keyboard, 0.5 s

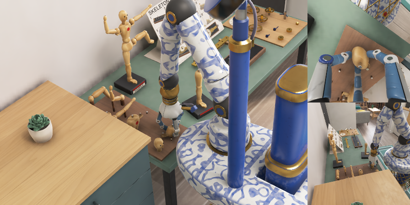R -28 1341 1378, 0 100 0, -65 0 -76, 36, tips 0 -25 145, 25 15 146, -21 9 144. Base. Camera 2121, -5 65 75, 100 8 0

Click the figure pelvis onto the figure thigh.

> d5 r100 w8 e7 x15 thumb 0 -1 1 index -1 -2 -1 middle 1 3 1
